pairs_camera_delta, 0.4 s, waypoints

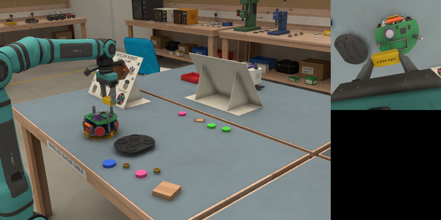R -251 -51 1611, 4 94 33, -63 -23 74, 69. Base. Camera 670, -4 -94 -34

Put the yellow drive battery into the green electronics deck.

position x=-34 y=+19 z=+44 rotation rx=+0.2 ry=-1.6 rz=-0.1 grip=-10 | base forward=+0 left=+0 turn_left=+0.0
